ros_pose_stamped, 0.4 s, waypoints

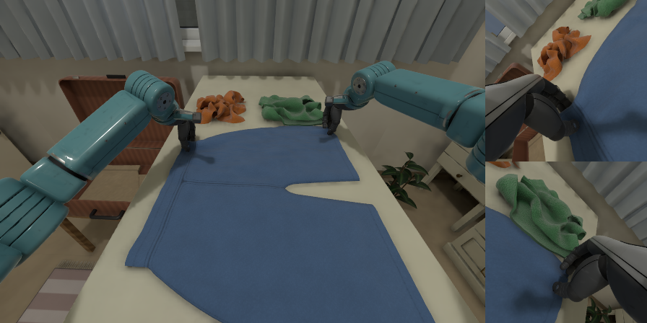R 805 -340 796, 2 0 -100, 99 -13 2, 26, tips 15 29 124, 21 69 125, 4 70 125. L 757 110 795, -1 0 -100, -99 12 1, 25, tips 16 -30 123, 21 -70 125, 5 -70 125. Base. Head -5 41. Camera 257 -7 1149, 75 -7 -65, -9 -100 0
right_pose: {position: {x: 0.8053, y: -0.3403, z: 0.7956}, orientation: {x: 0.752, y: 0.659, z: 0.008, w: 0.006}}
right_gripper: {position: 0.0260}
right_thumb: {thumb_x: 0.0154, thumb_y: 0.0285, thumb_z: 0.1237}
right_index: {index_x: 0.0206, index_y: 0.0694, index_z: 0.1253}
right_middle: {middle_x: 0.0044, middle_y: 0.0697, middle_z: 0.1250}
left_pose: {position: {x: 0.7568, y: 0.1095, z: 0.7949}, orientation: {x: 0.662, y: -0.749, z: -0.003, w: 0.005}}
left_gripper: {position: 0.0253}
left_thumb: {thumb_x: 0.0157, thumb_y: -0.0297, thumb_z: 0.1229}
left_index: {index_x: 0.0207, index_y: -0.0695, index_z: 0.1250}
left_middle: {middle_x: 0.0045, middle_y: -0.0705, middle_z: 0.1248}
base: {forward: 0.0000, left: 0.0000, turn_left: 0.000}
head: {pan: -0.088, tilt: 0.714}

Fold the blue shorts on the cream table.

right_pose: {position: {x: 0.8054, y: -0.3403, z: 0.7905}, orientation: {x: 0.752, y: 0.659, z: 0.005, w: 0.004}}
right_gripper: {position: 0.0415}
right_thumb: {thumb_x: 0.0152, thumb_y: 0.0195, thumb_z: 0.1241}
right_index: {index_x: 0.0217, index_y: 0.0738, index_z: 0.1253}
right_middle: {middle_x: 0.0044, middle_y: 0.0736, middle_z: 0.1250}
left_pose: {position: {x: 0.7566, y: 0.1094, z: 0.7897}, orientation: {x: 0.662, y: -0.749, z: -0.007, w: 0.006}}
left_gripper: {position: 0.0415}
left_thumb: {thumb_x: 0.0147, thumb_y: -0.0177, thumb_z: 0.1243}
left_index: {index_x: 0.0212, index_y: -0.0730, index_z: 0.1251}
left_middle: {middle_x: 0.0046, middle_y: -0.0711, middle_z: 0.1248}
